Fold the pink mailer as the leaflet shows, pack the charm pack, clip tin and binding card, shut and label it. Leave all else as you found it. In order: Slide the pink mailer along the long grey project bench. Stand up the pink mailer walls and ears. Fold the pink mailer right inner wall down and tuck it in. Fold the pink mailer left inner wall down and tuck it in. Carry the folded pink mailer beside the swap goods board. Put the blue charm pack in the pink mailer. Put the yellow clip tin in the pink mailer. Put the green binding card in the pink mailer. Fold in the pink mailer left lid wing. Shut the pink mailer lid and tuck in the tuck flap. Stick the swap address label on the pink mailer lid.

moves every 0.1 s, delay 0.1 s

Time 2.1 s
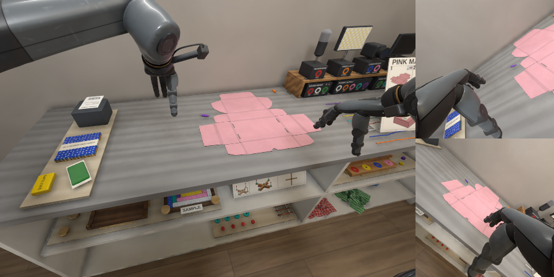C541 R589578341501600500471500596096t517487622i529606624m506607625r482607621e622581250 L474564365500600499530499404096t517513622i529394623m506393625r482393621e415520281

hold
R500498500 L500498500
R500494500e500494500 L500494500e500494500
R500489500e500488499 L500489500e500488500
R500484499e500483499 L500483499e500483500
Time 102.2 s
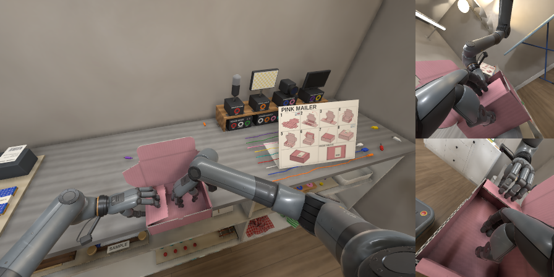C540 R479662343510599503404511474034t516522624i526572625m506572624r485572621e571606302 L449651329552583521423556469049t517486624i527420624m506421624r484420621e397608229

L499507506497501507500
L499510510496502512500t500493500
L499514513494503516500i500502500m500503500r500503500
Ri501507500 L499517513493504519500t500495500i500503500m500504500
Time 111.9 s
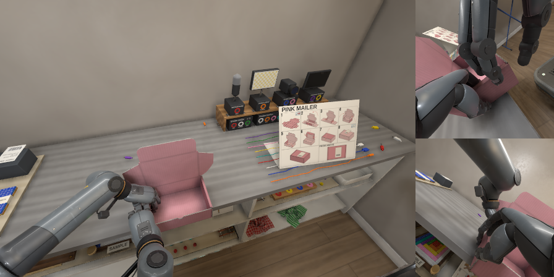C541 R448640312470586540463451579039t516519624i526575625m506574625r485573622e559629253 L444665334498600500404498473004t516463623i524442624m506442623r486442620e395599249

R532474506495489493500e525497502
R530475513494485491500 L499497500500500498500
R527476518493482489500 L499495500501500495500
R526476520492481488500 L498493500502501493500
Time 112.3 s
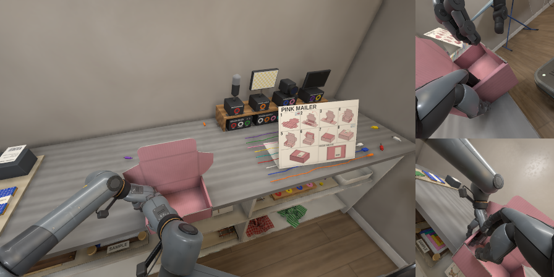C540 R461630317474593527441463572039t516519624i526575625m506575625r485575621e569626261 L444664334502600500404502473004t516463623i524442624m506442624r486442620e395599248

R526476520491481489500 L498491500503502491500
R526476519491481489500 L499489500503502490500
R526477518492481489500 L499488499502501491500
R531481518493482491500 L499484500501501493500
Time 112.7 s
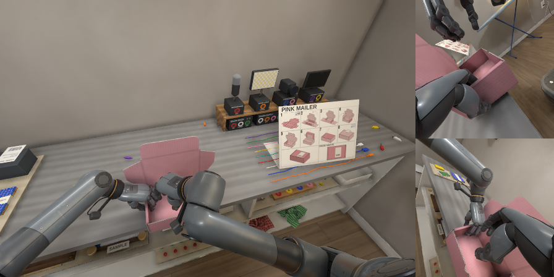C541 R472621324486599510418483554039t516519624i526575625m506575625r485575621e576619280 L444659334514599504404515476004t516462623i525441625m506442624r486442620e394599246

R538487519495483493500 L499479500501501496500
R544493520497484495500e529481507 L500476499501500498500
R548496520498486497500e530483499 L501475499t503483493m500510494
R550499520498486497500e529484496 L501482499
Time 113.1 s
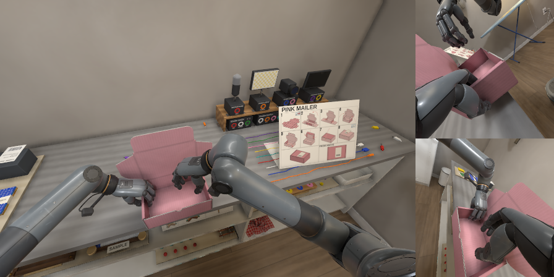C541 R491618332494600503406493533039t516519624i526575625m506575625r485575621e588610284 L444650334518598505405519476004t517462623i525441625m506442624r486442620e391597244

R550499521498486497500 L500489500
R549499521498486497500
R547499520499487497500 L500499501
R539499516499489498500
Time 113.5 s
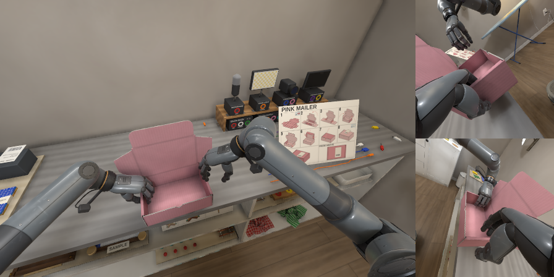C541 R512618341498600501401498513039t516519624i526575625m506575625r485575621e598603283 L444647334518598505405519476004t517462622i525441625m506442624r486442620e391596244

R528499511499492498500
R515500506
R504500502500499499500
hold
